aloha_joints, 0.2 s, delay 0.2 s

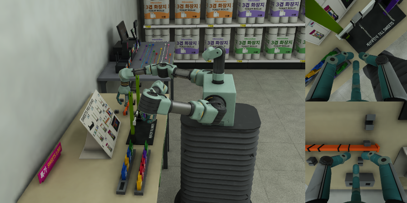R joints 94 29 -107 40 130 -91 -26, 682 -347 74, 11 0 -99, 45 89 5, 32, tips 0 -24 147, 20 12 147, -21 12 146. L joints 113 31 -101 132 -121 84 -22, 427 65 183, 34 -18 -92, -20 -97 11, 16, tips 0 16 147, 14 -7 146, -14 -8 147. Torso joints 263. Base. Camera 118 1583 1052, 16 -89 -44, -99 -16 -3
[1.978, 0.550, -1.767, 2.298, -2.116, 1.472, -0.381, 0.11, 0.000, 0.016, 0.147, 0.014, -0.007, 0.146, -0.014, -0.008, 0.147, 1.636, 0.499, -1.870, 0.698, 2.268, -1.592, -0.455, 0.22, 0.000, -0.024, 0.147, 0.020, 0.012, 0.147, -0.021, 0.012, 0.146, 0.263, 0.000, 0.000, 0.000]

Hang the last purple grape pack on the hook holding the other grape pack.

[1.860, 0.992, -1.753, 2.271, -1.854, 1.337, -0.723, 0.11, 0.000, 0.016, 0.147, 0.014, -0.008, 0.146, -0.013, -0.008, 0.147, 1.635, 0.499, -1.870, 0.698, 2.267, -1.592, -0.455, 0.23, 0.000, -0.024, 0.147, 0.021, 0.012, 0.147, -0.021, 0.012, 0.147, 0.263, 0.000, 0.000, 0.001]
